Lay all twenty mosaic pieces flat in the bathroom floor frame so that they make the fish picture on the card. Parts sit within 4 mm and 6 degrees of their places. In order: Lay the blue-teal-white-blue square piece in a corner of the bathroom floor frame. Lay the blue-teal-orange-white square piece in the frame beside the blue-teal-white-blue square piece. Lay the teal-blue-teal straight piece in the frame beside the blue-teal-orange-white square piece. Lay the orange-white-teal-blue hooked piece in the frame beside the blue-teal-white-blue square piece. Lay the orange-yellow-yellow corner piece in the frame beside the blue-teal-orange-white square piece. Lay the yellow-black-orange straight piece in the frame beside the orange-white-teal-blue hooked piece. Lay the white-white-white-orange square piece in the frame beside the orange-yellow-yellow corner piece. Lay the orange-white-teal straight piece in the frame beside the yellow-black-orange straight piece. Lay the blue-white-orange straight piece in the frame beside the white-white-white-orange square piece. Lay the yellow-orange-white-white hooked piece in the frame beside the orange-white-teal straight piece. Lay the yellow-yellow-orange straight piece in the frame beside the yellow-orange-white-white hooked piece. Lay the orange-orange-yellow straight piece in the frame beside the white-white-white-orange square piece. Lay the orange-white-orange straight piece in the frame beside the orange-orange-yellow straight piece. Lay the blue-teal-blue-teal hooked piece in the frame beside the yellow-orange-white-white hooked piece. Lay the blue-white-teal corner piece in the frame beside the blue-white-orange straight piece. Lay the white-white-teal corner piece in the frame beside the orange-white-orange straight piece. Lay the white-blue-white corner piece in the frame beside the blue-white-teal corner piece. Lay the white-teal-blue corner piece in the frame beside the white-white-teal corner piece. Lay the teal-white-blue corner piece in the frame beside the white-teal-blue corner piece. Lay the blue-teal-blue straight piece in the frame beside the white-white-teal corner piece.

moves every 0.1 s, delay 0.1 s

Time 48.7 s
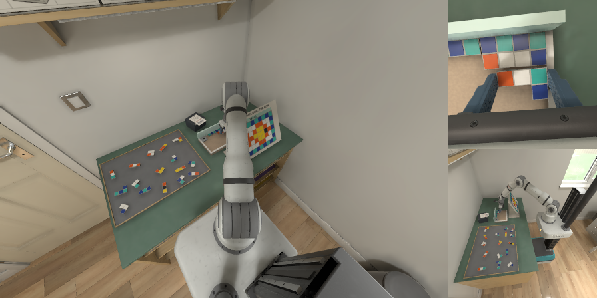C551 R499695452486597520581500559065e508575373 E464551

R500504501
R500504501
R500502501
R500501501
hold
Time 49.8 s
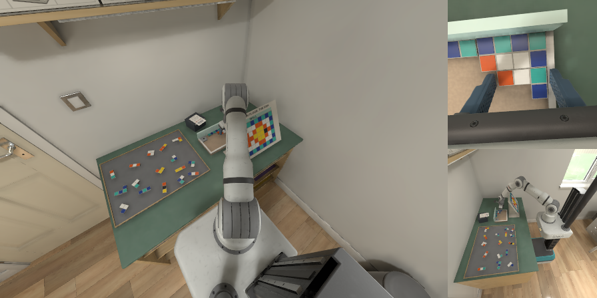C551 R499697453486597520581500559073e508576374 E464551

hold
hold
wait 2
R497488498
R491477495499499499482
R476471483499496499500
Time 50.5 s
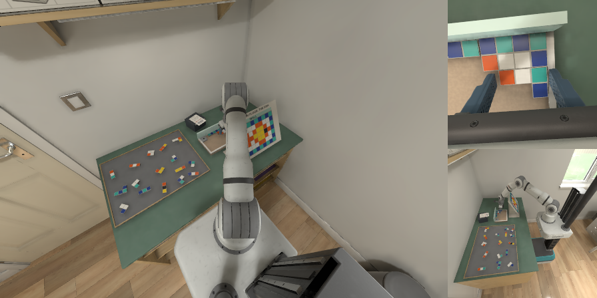C551 R497693452486597519581500559069e507573372 E464551

R460476469498494499500
R448484459498492498500
R444492455497491497500
R444498454497490497500
R444500454496489497500
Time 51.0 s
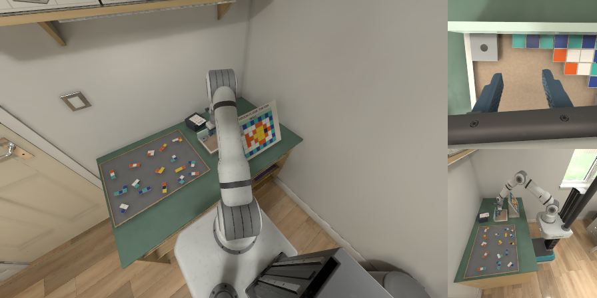C551 R473686433487598514572499569051e492559364 E464551

R444500453496488497500
R443499453497488497500
R444499453497488497500
R444499454497488497500
R444500454497488497500
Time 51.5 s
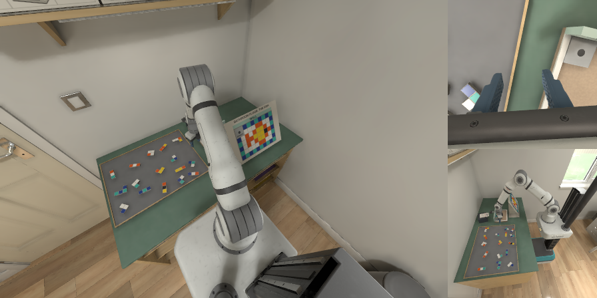C551 R444685409491599507556499583051e473554354 E464551

R443500454497488497500
R444499454497489497500
R444500454498489497500
R444501454498490497500
R445504454498490497500
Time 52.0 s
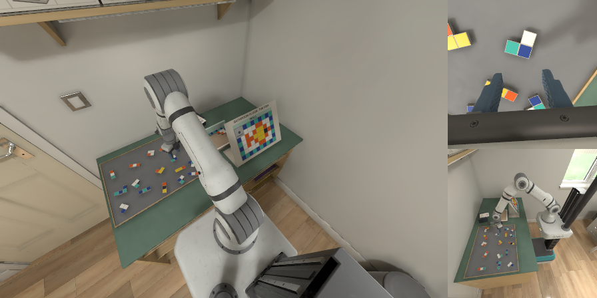C551 R415686386497600502539500592051e454554342 E464551

R452510460499492497500
R461517467499494498500
R476520480499496499500
R489520491
R497512498
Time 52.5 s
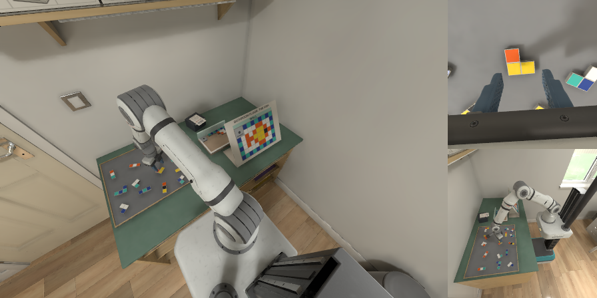C551 R398694372500600500529500596051e442561336 E464551

hold
R500500500
hold
hold
hold
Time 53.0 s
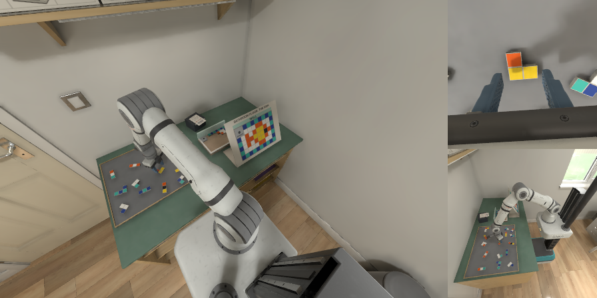C551 R398695371500600500529500596051e441562336 E464551

R500505500
R500511500
R501514500
R501513500
R501509500
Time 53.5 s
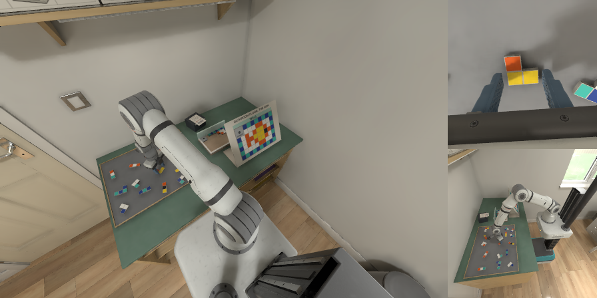C551 R398700372500600500530500596051e440566337 E464551

R500506500
hold
R500501500
R500500500500500500489
hold
hold
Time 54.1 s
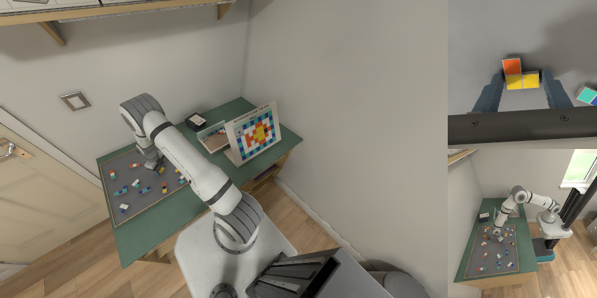C551 R398702372500600500530500596049e439567338 E464551

hold
hold
hold
R503488502
R508478506500501500500
R523474519500504500500
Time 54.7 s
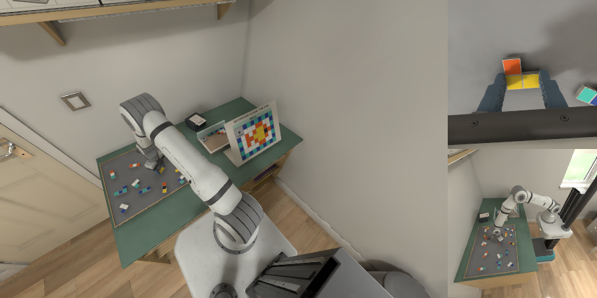C551 R399699372500600500530500596043e441564337 E464551

R539480532500507500500
R550488542500509500500
R554494544500511500500
R555498545500512499500
R555499546500512499500
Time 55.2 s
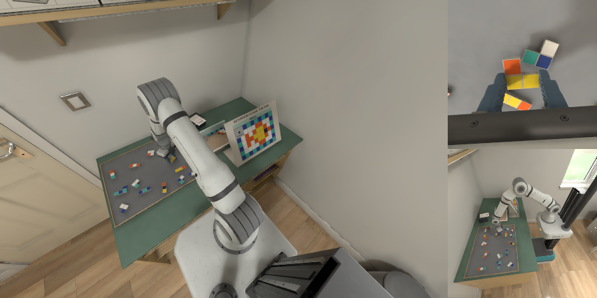C551 R420691390499600500543501590043e457559348 E464551

R555500546500512499500
R555500545501513500500
R555500545501514500500
R555500546501514500500
R555500546500513499500
